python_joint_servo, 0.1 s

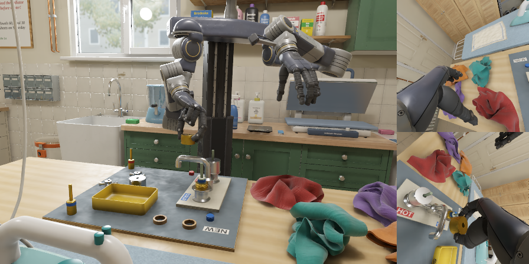R joints 78 11 -56 121 32 -86 -60, 435 -287 186, 30 -29 -91, 73 69 2, 37, tips 15 19 124, 24 71 126, 6 71 125, -10 43 56, -22 42 51. L joints 10 82 -73 87 45 -93 68, 545 -16 310, 0 0 -100, -100 0 0, 96, tips 15 12 123, 21 -106 124, 4 -106 125, -13 -107 122, -28 -104 102. Torso joints 721. Base. Camera 1223 -491 352, -94 28 -18, 28 96 3
right.servo_j([1.353, 0.195, -0.982, 2.109, 0.561, -1.504, -1.051])
right.gripper.move(0.037)
right.move_thumb(0.015, 0.019, 0.124)
right.move_index(0.024, 0.071, 0.126)
right.move_middle(0.006, 0.071, 0.125)
right.move_ring(-0.010, 0.043, 0.056)
right.move_little(-0.022, 0.042, 0.051)
left.servo_j([0.177, 1.427, -1.279, 1.510, 0.785, -1.631, 1.180])
left.gripper.move(0.096)
left.move_thumb(0.015, 0.012, 0.123)
left.move_index(0.021, -0.106, 0.124)
left.move_middle(0.004, -0.106, 0.125)
left.move_ring(-0.013, -0.107, 0.122)
left.move_little(-0.028, -0.104, 0.102)
torso.move(0.721)
base.move(0.000, 0.000, 0.000)

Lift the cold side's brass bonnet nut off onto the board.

right.servo_j([1.484, -0.093, -0.880, 2.219, 0.502, -1.614, -1.349])
right.gripper.move(0.022)
right.move_thumb(0.016, 0.037, 0.121)
right.move_index(0.023, 0.061, 0.124)
right.move_middle(0.006, 0.063, 0.122)
right.move_ring(-0.011, 0.043, 0.056)
left.servo_j([0.177, 1.426, -1.280, 1.508, 0.785, -1.629, 1.179])
